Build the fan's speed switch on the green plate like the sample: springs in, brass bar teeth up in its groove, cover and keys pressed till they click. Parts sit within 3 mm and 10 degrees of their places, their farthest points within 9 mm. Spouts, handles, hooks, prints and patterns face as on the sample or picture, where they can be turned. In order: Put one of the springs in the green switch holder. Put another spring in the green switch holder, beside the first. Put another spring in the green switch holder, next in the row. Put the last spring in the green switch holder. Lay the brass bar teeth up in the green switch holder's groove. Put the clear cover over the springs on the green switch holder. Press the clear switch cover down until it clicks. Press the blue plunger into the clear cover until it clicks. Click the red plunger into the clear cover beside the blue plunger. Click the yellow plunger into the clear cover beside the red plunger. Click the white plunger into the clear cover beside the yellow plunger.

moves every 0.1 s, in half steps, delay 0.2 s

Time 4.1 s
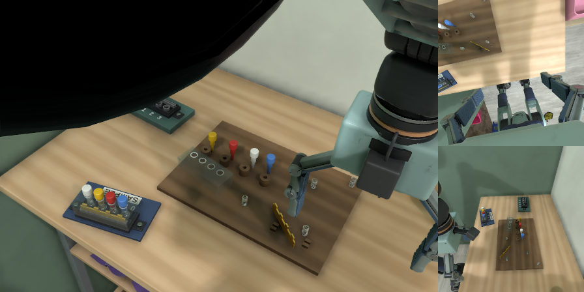C543 R548607325500600500588500453138e503497263

hold
B500501500
B501504500
B503509499
B505514499
B506518499
B507522498
B508526498
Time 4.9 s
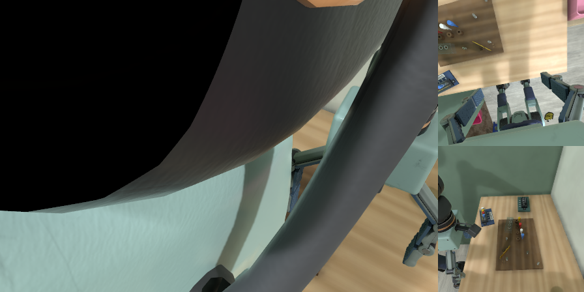C543 R546607327500600500588500453138e500497265

B509529498
B510531498
B511533497
B512535497
B512537497
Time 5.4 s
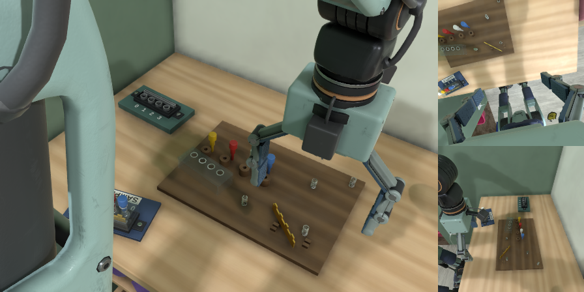C543 R536607338500600500588500452138e490497276

B511537498
B512537497
B512536497
B512536497
B511534498
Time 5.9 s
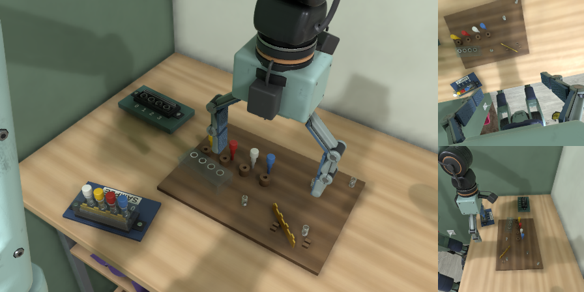C543 R524607352500600500587500451138e476497292

B510532498
B509528498
B508526498
B507523498
B506519498
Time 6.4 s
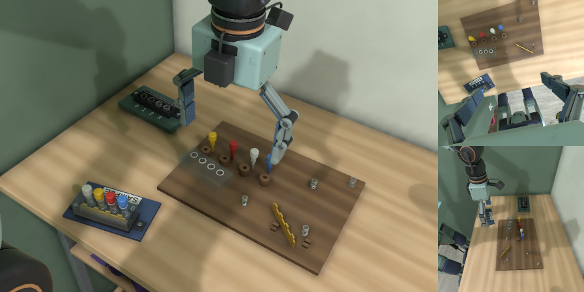C543 R510607367500600500587500450138e463497306

B505514499
B503510500
B502506500
hold
hold
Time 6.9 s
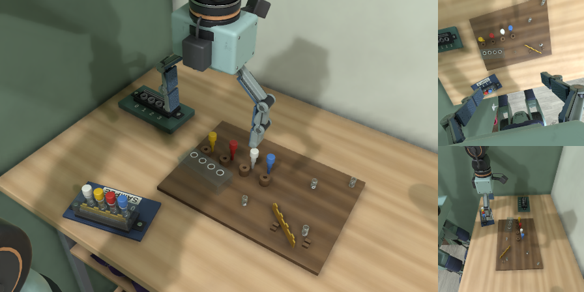C543 R504607374500600500587500450138e456497313

hold
hold
hold
hold
R516504506500494500460
R535506516500488500460
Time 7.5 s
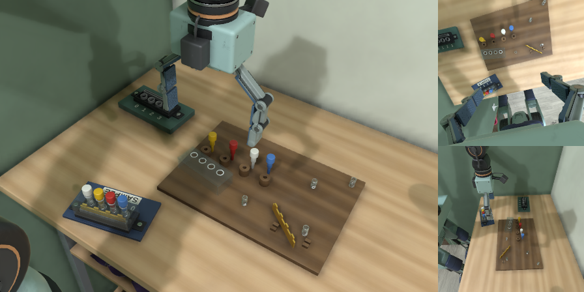C543 R504607375500600500586500450138e456497313

R558512525500482500460
R574516532500474500460
R584516534500472500460
R586516535500472500460
R587518537502472499460
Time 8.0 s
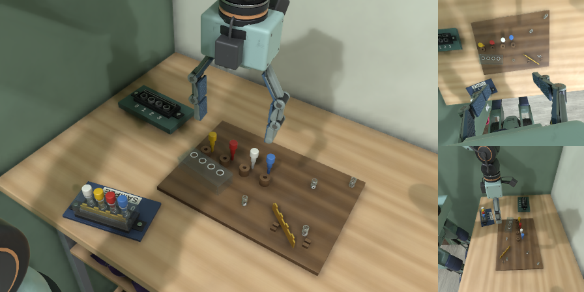C543 R515610380500600500593500463101e463499323

R590518538501470497460
R587518537501470497469
R585518536502472499500
R587518537502472499500
R590518538501472497500
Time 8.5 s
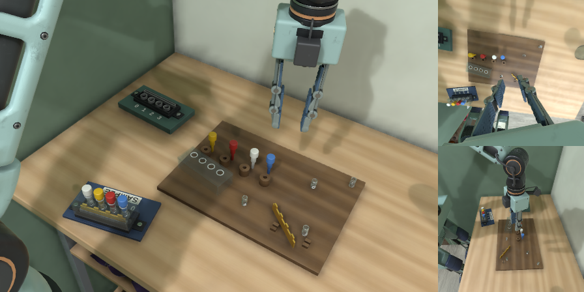C543 R539614390500600500599500489028e479510337

R583516537501472497500
R575514534502472499500
R558512525502478499500
R540508518501486497500
R518502507501492497500
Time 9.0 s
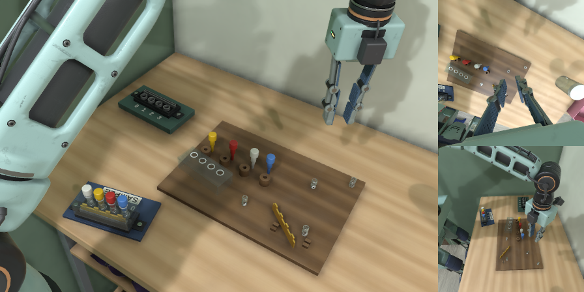C543 R562618400499600500599501516026e497527347

R505500502
hold
hold
R490518496500488500500
R478540490500474500500
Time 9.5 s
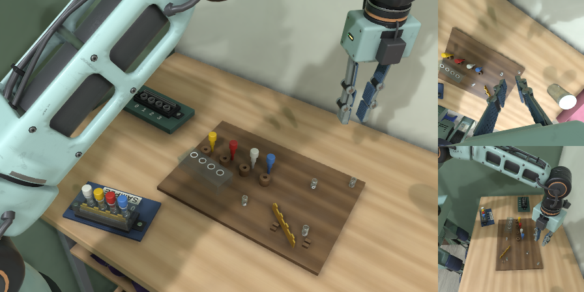C543 R568620402500600500597500523026e501532348

R469566483500456500500
R465584478500440500500
R463592479500434500500
R466590482500436500500
R478574488500450500500
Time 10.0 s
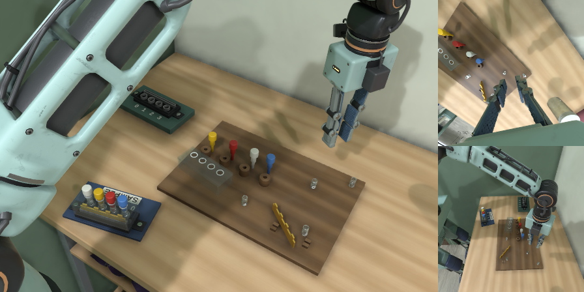C543 R562633399500600500585500553026e501530346

R491554493500466500500
R497526499500482500500
hold
hold
hold
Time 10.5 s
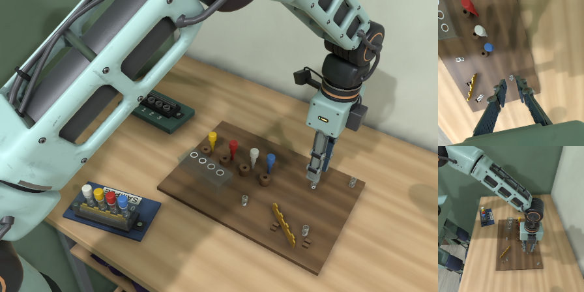C543 R557651396500600500556500583026e504532346

R502518499
R502536499
R502542499
R501532502
R500518500
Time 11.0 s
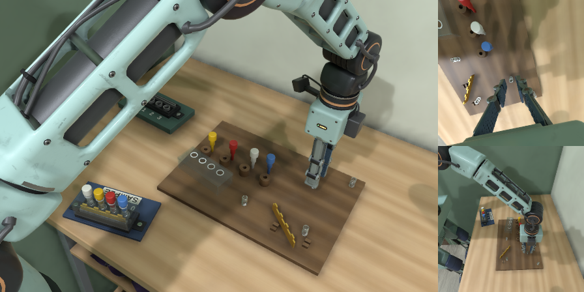C543 R557656396500600500556500583026e505535346

hold
hold
hold
R500504500
R500508500
hold
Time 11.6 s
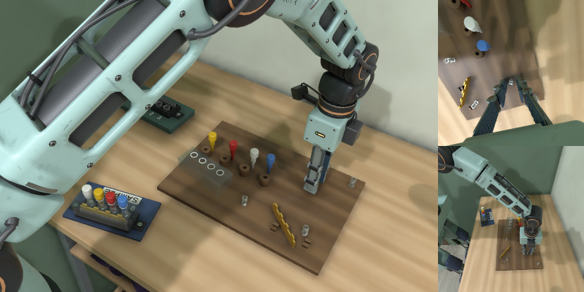C543 R557659396500600500556500583026e507537347

hold
hold
R500500500500500500474
hold
hold
hold
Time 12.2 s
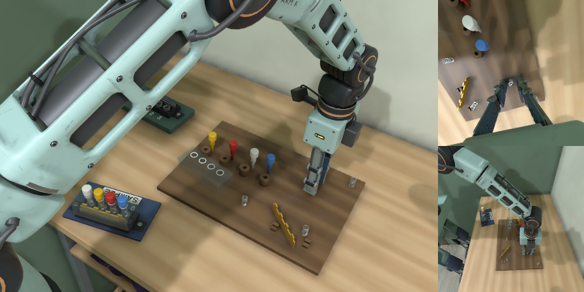C543 R557660396500600500556500583024e507537348

hold
hold
R498490501
R497470503
R484452513
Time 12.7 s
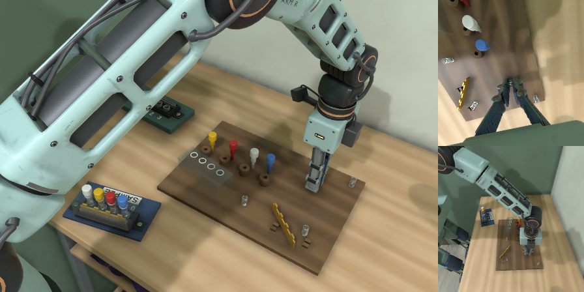C543 R557660396500600500556500583010e507537348

R460442528501500502500
R437448542502500504500e458466509
R422466552502500506500e456474519
R414484558e462484523
R413494560502500504500e466492523
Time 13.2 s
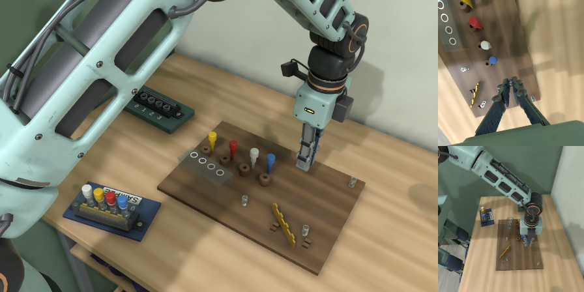C543 R549648402499600501556499583009e500530347

R413500560502500506500e469496524
R414500558503500507500
R414500558504500505500
R414500558504500505500
R411500561
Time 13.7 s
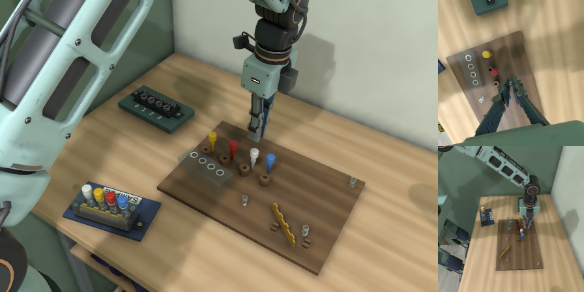C543 R525646418495600503556501583009e490527354

R413500561503500503500
R412502559504500505500
R412500559504500505500
R413500560504500505500
R412500559504500505500
